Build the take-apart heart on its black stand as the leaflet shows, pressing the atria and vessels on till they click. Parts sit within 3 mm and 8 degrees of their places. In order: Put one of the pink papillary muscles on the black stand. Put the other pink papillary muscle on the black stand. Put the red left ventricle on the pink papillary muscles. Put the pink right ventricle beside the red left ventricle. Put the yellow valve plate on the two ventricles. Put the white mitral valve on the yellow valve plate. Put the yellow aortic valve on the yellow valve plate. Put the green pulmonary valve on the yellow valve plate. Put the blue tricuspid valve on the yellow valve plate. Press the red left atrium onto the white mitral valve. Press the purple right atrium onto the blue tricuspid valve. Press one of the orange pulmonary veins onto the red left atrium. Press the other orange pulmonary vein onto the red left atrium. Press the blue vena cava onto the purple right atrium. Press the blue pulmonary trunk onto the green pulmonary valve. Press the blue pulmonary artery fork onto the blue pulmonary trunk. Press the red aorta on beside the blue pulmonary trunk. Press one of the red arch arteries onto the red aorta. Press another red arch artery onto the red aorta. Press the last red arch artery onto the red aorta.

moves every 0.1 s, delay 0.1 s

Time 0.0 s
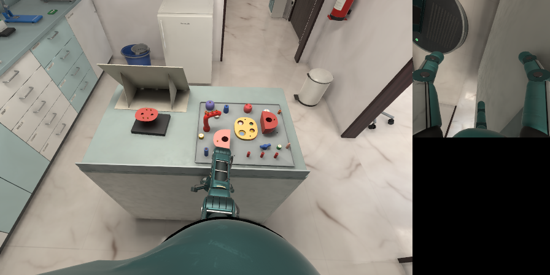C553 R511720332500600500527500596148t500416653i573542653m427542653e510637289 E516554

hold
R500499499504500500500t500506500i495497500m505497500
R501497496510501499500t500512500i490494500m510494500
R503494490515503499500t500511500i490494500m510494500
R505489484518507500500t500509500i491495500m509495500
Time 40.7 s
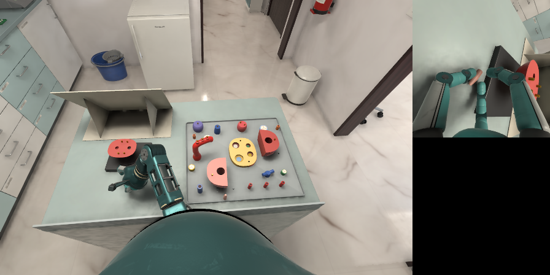C554 R421686335437571531507465593024t500480652i518510653m482510652e487643274 E495554

R500502500
Rt500501501i497498500m502499500
Rt500504501i495497500m504498500
R500502500
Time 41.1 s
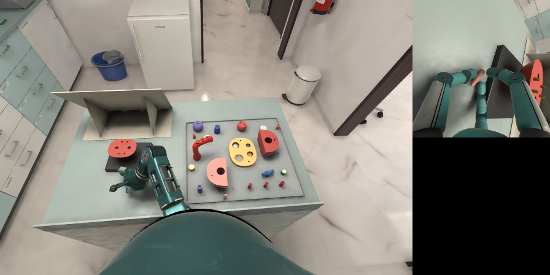C554 R421689335436571532507465593023t500481652i517510653m483510652e487643274 E495554

Rt500501499i496498498m503498499
Rt500504498i493496497m506496497
hold
Rt500503499i497498498m504498498
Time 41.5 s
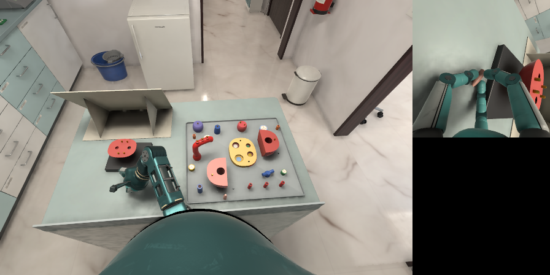C554 R421689335437571532507465593013t500485652i511507651m486508652e487643274 E495554

Rt500501500i500500499m503498499
Ri501501501
Ri501501501
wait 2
R500496500
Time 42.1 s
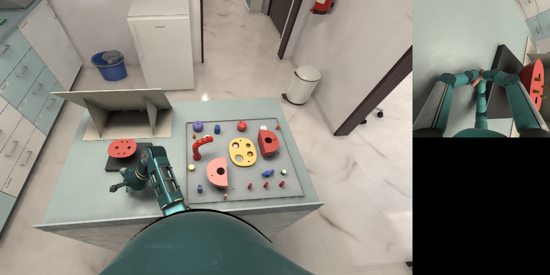C554 R421689335437571532507465593011t500486652i509505651m486508652e487643274 E495554

R500490501t500503499i499499499m505497498
R502484502500501500500t500503499i499500500m504498499
R505482503500504500500
R513487506500509500500
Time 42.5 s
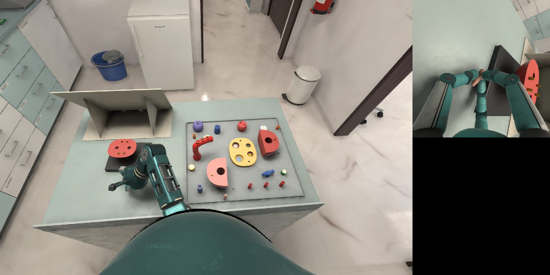C554 R421685336437571532507465593010t500485652i509505650m487508652e487643274 E495554

R520494510500514501500
R524498512500517501500t500502499i501500500m502498498
R525500512500517501500i501501501m502498499
R522500511501516500500t500501500i502501501m501499499
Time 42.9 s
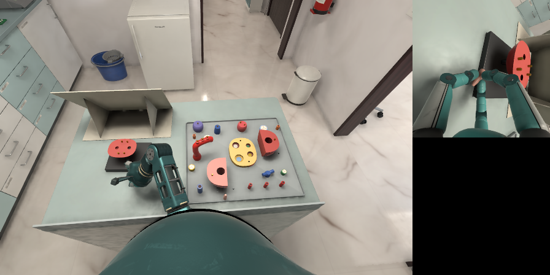C554 R429682340443571542524465591010t500485652i509505651m487508653e490644271 E495554

R519501509501514500500
R514503507500510500500m501498499
R510505505500506500500m501499499
R505504502500503500500t500501499i501501500
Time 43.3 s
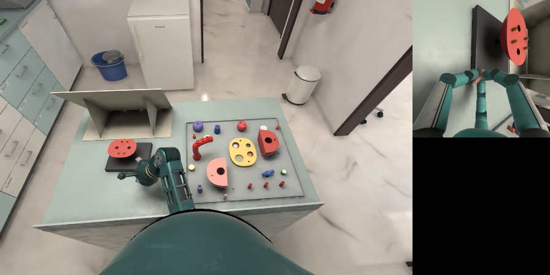C554 R437682344452570553542465584012t500485653i510506651m486508652e493646267 E495554

Rm500499500
Rm500499500
R499500500t500503499i498499499m503498499
Rt500503499m504497498
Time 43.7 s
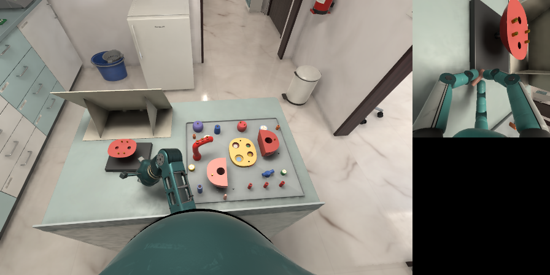C554 R438683344454570554544465583013t500485652i511506651m486508652e494646266 E495554

hold
R499501500i498499499
hold
Ri499500500m502499499
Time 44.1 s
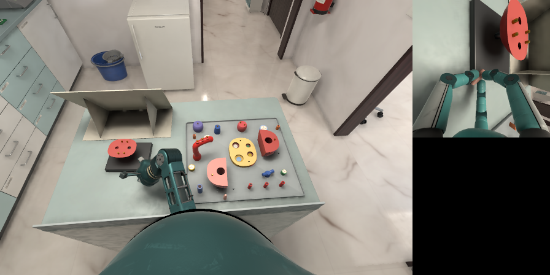C554 R438683344454570554544465583010t500486652i509505651m487507652e494646266 E495554

Rt500501500m501500500
Rt500499500i501501500m499500500
R500501500t500498500i502501500m499501500
Rt500498500i503502500m498501500
Rt500497500i504502501m497502500
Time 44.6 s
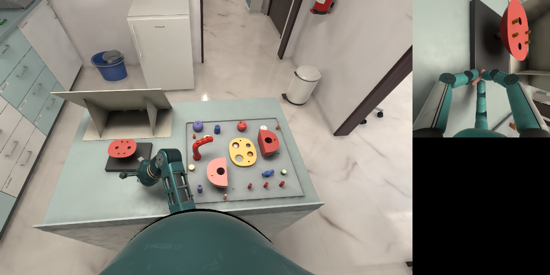C554 R438684344454570554544465583011t500485652i509505650m487508652e494646266 E495554

Rt500495500i507504501m495503500
Rt500495500i507504501
Rt500496500i506503501
hold
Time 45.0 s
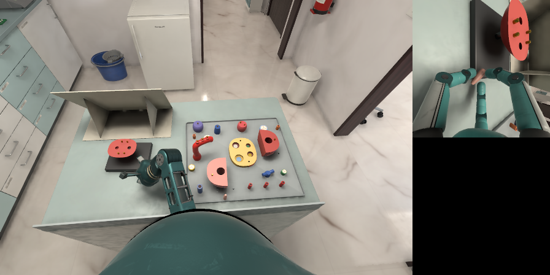C554 R438684344454570554544465583024t500479652i516509651m482511652e494646266 E495554

Ri502501501
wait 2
R500500499504500503500
R501501499507500505500
R502502498509501507500
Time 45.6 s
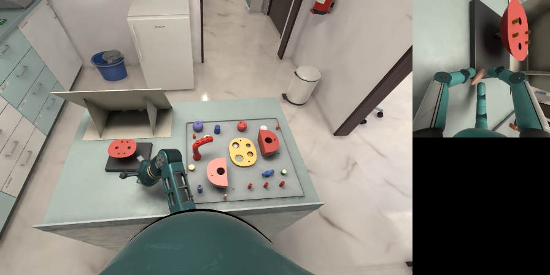C554 R438684344453569555544464582027t500478652i519511652m481511652e494646265 E495554

R501503498509501508500
R501504498508500507500
R501504498508500506500
R501503498506500504500
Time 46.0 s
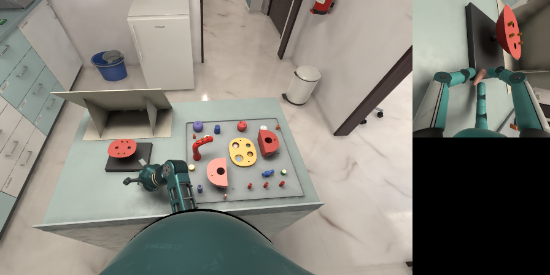C554 R438685344447556563549459577027t500478652i519511652m481511652e497648258 E495554

R501502499503500502500
R500501500501500501500
hold
R500500500
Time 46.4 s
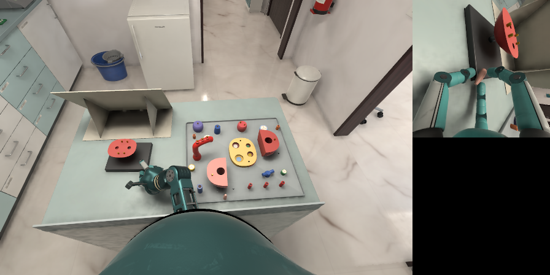C554 R438685344445550566550457575027t500478652i519511652m481511652e498648255 E495554

hold
Rt500502500i498499500m501499500
R501500500t500508500i493496500m506496500
R502499500t500502500i498499499m501500500
Rt500504498i494496497m506497498
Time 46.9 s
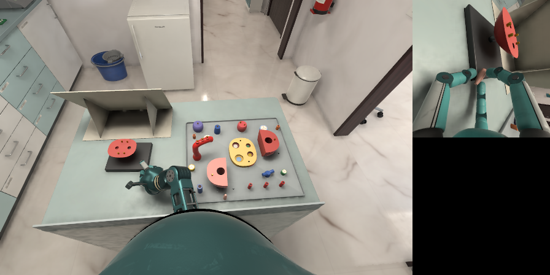C554 R438685343445550566550457575020t500482652i516509653m484509652e498648255 E495554

Rt500503500i497498500m502499500
Ri498499501m503498501
Ri499499501
Rt500503500i498499500m503498500
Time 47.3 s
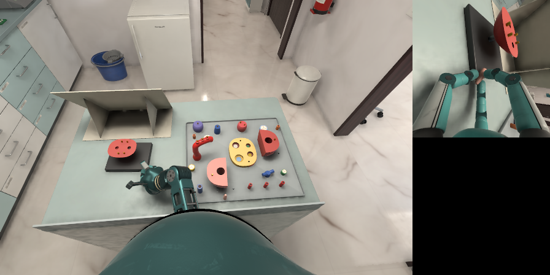C554 R439685343445550566550457575014t500485652i513507652m486508652e498648255 E495554

Rt500502499i497498499m503498498
Rt500502498i497498498m504498497
R500497499
R501493499t500504499i497498499m504497499
